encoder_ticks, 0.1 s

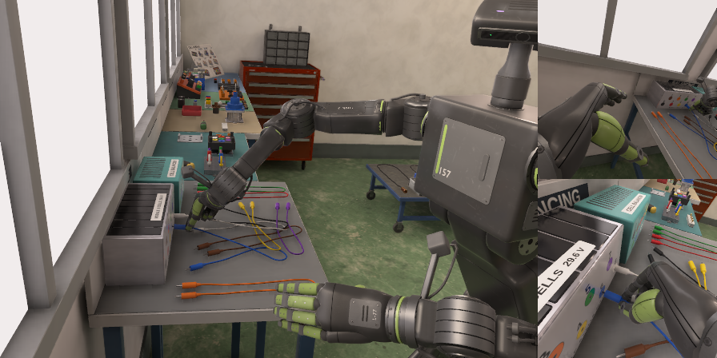R joints 83 41 -109 74 -131 84 -21, 596 -413 37, 43 -12 -89, -26 -97 1, 0, tips 15 39 124, 16 55 125, 6 44 72, -10 40 63, -21 39 57. L joints 31 50 -26 99 101 -43 14, 526 162 191, -2 -85 -53, -96 17 -23, 96, tips 15 12 123, 21 -106 124, 4 -106 125, -13 -107 122, -28 -104 102. Torso joints 455. Base. Camera 833 653 602, -37 -86 -36, -92 38 6
2989,2517,811,2886,554,3007,1805,0,15,39,124,16,55,125,6,44,72,-10,40,63,-21,39,57,2403,2614,1751,3177,3201,1559,2208,96,15,12,123,21,-106,124,4,-106,125,-13,-107,122,-28,-104,102,455,0,0,2048

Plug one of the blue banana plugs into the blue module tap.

2991,2518,812,2881,555,3005,1799,0,16,52,120,18,41,121,6,44,69,-10,40,60,-20,40,55,2404,2614,1751,3176,3200,1559,2208,96,15,12,123,21,-106,124,4,-106,125,-13,-107,122,-28,-104,102,455,0,0,2048
